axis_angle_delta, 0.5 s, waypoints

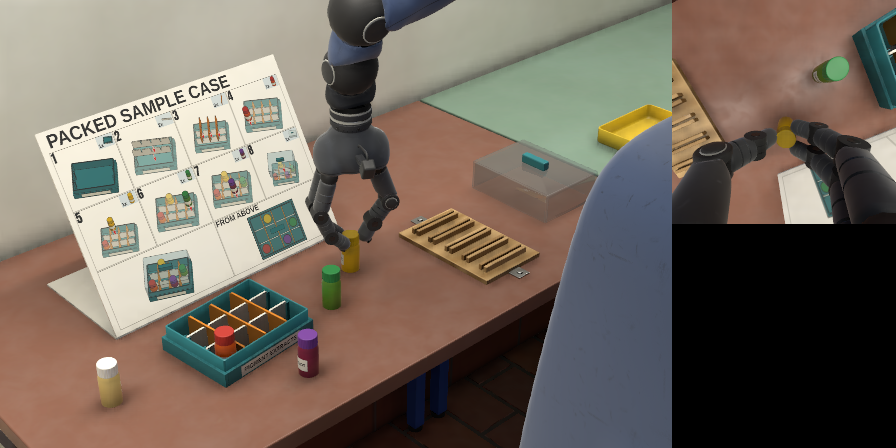R 702 76 67, 1 -1 -100, 25 97 0, 16, tips 0 -20 176, 15 18 178, -15 18 178. Camera -566 768 916, 77 -40 -50, -47 -88 -2

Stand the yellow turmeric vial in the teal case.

position: -0.5 2.3 3.4; gripper: 0.1; thumb: 0.0 0.8 -0.3; index: 0.0 -0.5 -0.2; middle: 0.0 -0.6 -0.2
